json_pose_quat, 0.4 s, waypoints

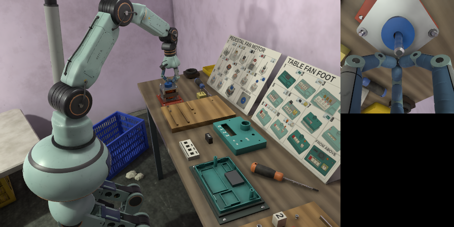R 444 312 82, 0 0 -100, -25 97 0, 5, tips 0 -10 133, 11 6 133, -9 4 133. Base. Camera 107 -934 633, 20 84 -50, 95 -29 -9
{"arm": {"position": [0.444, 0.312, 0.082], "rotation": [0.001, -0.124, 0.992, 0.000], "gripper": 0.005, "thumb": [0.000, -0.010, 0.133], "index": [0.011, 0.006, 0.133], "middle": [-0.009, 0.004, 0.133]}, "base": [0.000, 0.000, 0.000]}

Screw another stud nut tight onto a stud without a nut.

{"arm": {"rotation": [0.002, 0.026, 1.000, -0.001], "gripper": 0.007, "thumb": [0.000, -0.012, 0.133], "index": [0.013, 0.007, 0.133], "middle": [-0.010, 0.006, 0.133]}}
